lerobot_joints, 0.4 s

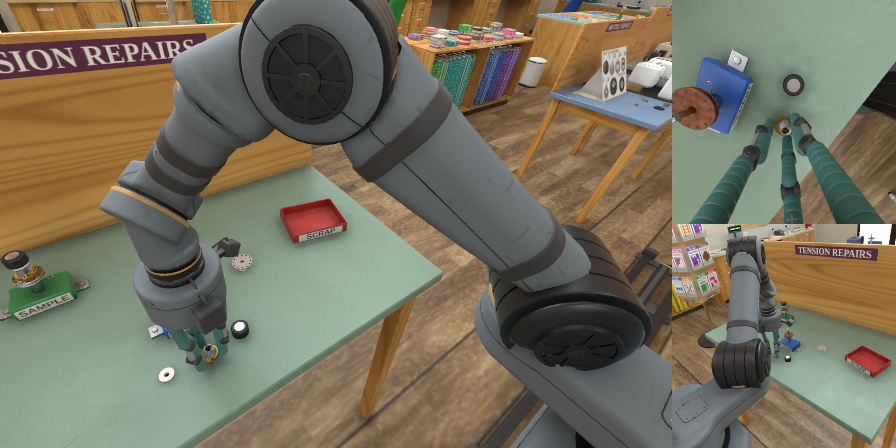R joints -1 -41 46 95 -11 45 -131, 518 272 888, -1 0 -100, -33 -94 0, 30. Torso joints 789. Base. Camera 200 292 1400, 58 -49 -65, -59 -80 7
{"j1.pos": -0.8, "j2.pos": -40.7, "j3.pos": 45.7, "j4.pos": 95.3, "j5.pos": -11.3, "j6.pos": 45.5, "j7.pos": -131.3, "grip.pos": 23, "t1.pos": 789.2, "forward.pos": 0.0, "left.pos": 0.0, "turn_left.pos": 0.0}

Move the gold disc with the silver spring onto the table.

{"j1.pos": -0.6, "j2.pos": -41.0, "j3.pos": 47.3, "j4.pos": 95.4, "j5.pos": -10.6, "j6.pos": 43.3, "j7.pos": -130.8, "grip.pos": 19, "t1.pos": 789.2, "forward.pos": 0.0, "left.pos": 0.0, "turn_left.pos": 0.0}
